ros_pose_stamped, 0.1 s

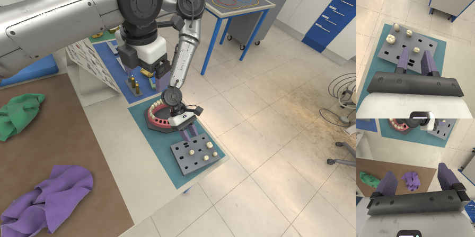R 519 40 400, 2 11 -99, 100 8 3, 94. L 650 145 115, 79 -12 -60, -15 -99 0, 31. Base. Camera 761 -172 676, -29 50 -82, 75 65 13
right_pose: {position: {x: 0.5188, y: 0.0397, z: 0.3996}, orientation: {x: -0.677, y: -0.734, z: -0.047, w: 0.028}}
right_gripper: {position: 0.0940}
left_pose: {position: {x: 0.6500, y: 0.1445, z: 0.1150}, orientation: {x: 0.892, y: -0.067, z: 0.445, w: 0.032}}
left_gripper: {position: 0.0306}
base: {forward: 0.0000, left: 0.0000, turn_left: 0.000}

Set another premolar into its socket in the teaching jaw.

right_pose: {position: {x: 0.5189, y: 0.0393, z: 0.3997}, orientation: {x: -0.677, y: -0.734, z: -0.047, w: 0.028}}
left_pose: {position: {x: 0.6860, y: 0.1298, z: 0.0998}, orientation: {x: 0.874, y: -0.160, z: 0.450, w: 0.087}}
